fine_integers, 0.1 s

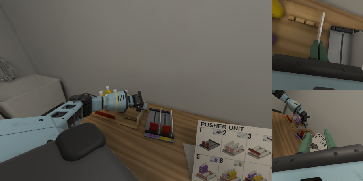R 376 -177 1178, 42 91 1, 65 -30 70, 36. L 611 431 887, 54 23 -81, 39 -92 0, 3. Base. Head 41 31. Camera 121 59 1433, 64 56 -52, 66 -75 0
37578,-17690,117787,-11751,-16719,-20298,3594,61072,43057,88722,-28140,-5756,-9161,319,0,0,0,7219,5456

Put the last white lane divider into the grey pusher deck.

37544,-17661,117715,-11755,-16691,-20310,3594,61674,38579,88944,-27968,-6323,-9089,18,-9,16,1,7214,5457
